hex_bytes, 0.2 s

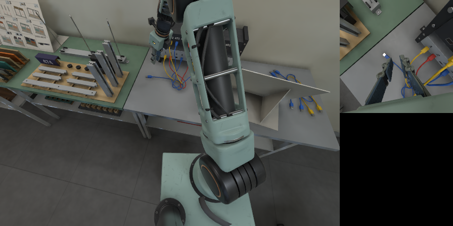R -79 522 635, -25 95 21, 61 -1 79, 23. Base. Camera 1405, 0 87 49, 100 0 0

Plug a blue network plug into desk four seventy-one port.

7F47439328F97EE554D50800800800
